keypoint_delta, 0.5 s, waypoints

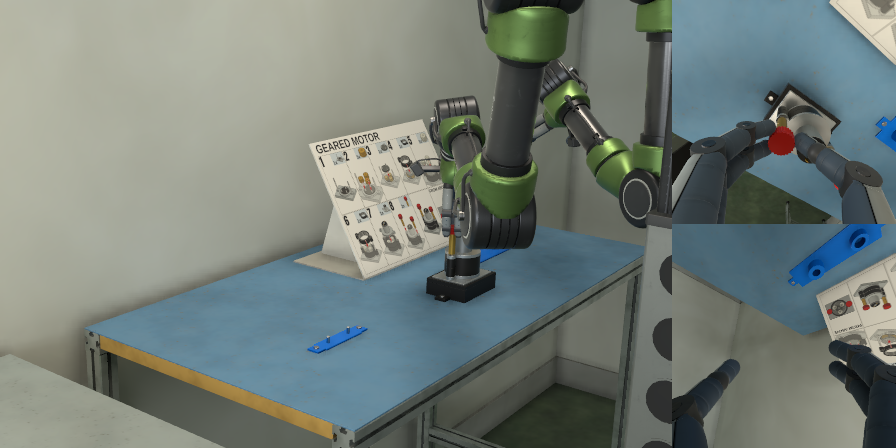R 460 383 2045, -13 68 72, -97 7 -24, 89, tips 0 -54 145, 12 53 147, -12 53 147. L 233 505 1793, 1 100 0, 15 0 99, 18, tips 0 18 145, 12 -17 146, -12 -18 146. Base. Camera 646, 0 27 96, 100 -1 0

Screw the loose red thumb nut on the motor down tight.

R500500500504500501495500499t500500500i500500500m500500500 L502500499511501471485501527t500488495i500511497m500511497 B500500500
